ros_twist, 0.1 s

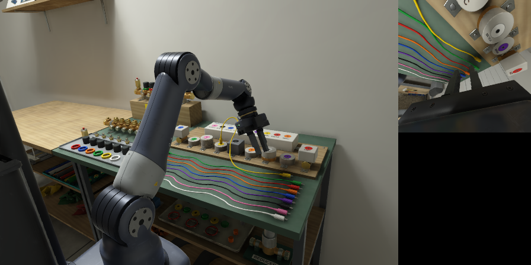R 557 -146 954, -22 -46 -86, 89 -45 1, 24. Base. Camera -235 -432 1362, 77 53 -37, 54 -84 -8

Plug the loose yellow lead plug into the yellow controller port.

twist: {linear: {x: 0.001, y: -0.084, z: -0.031}, angular: {x: -0.56, y: 0.17, z: 0.84}}
gripper: {position: 0.024}
cmd_vel: {linear: {x: 0.000, y: 0.000}, angular: {z: 0.00}}
